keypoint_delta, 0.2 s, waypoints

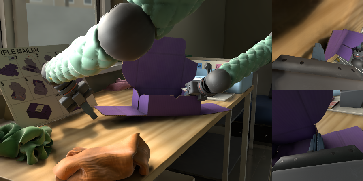R 212 277 1305, -39 42 82, 92 13 37, 2. L -155 314 1130, 57 79 25, 72 -62 31, 0. Base. Camera 338, 0 19 98, 100 0 0

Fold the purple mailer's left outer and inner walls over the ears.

R500511501502497503493496500 L520493509504497501504498501 B500500500
